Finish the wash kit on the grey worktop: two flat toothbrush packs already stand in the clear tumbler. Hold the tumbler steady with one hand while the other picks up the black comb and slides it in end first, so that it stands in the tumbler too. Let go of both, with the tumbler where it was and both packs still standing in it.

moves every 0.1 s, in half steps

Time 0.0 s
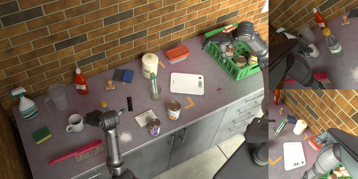C552 R608782529500600500431500572114t518487647i525624648m505625649r485625645l467623622e685788518 L454822438500600500569500428114t518513647i525376648m505376649r485375645l467377622e484834368

R501498496 L501498496
R501494496 L501494496
R501484496e489494502 L499484497e501486503
R501468496e492478502 L499470497e502472501
R501452496e492462502 L499454497e502456501
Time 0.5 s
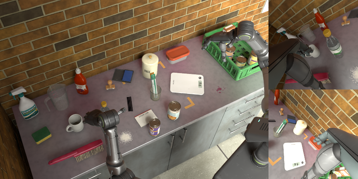C552 R608780529500600499431501572114t518487647i525624648m505625649r485625645l467623622e685786518 L453820438500600500569500428114t518513647i525376648m505376649r485375645l467377622e483832368

R501438496e488450504 L501440496e501444503
R501430496e483444503 L501430496e498436503
R501430496e483444503 L501430496e497434505
R499438497e488450504 L499438497e501442503
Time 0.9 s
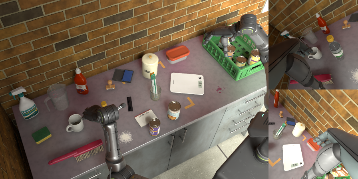C552 R608769528500600500431500572114t518487647i525624648m505625649r485625645l467623622e684777518 L453809438500600500569500428114t518513647i525376648m505376649r485375645l467377622e483822368

R499440497e489450502 L499442497e501444503
R501442498e492450502 L499442497e502444501
R502440497e492448502 L501440496e501442503
R501442496e492450502 L501442496e502444501
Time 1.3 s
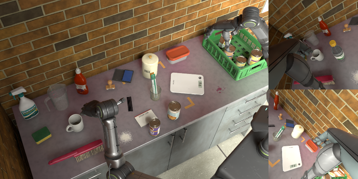C552 R608760529500600499431500572114t518487647i525624648m505625649r485625645l467623622e684767518 L453800438500600500569500428114t518513647i525376648m505376649r485375645l467377622e483813368

R501440496e489450502 L501442496e502444501
R501440496e489450502 L501442496e502444501
R501442496e489452502 L499444497e503446502
R501448496e492454502 L499448497e503448502
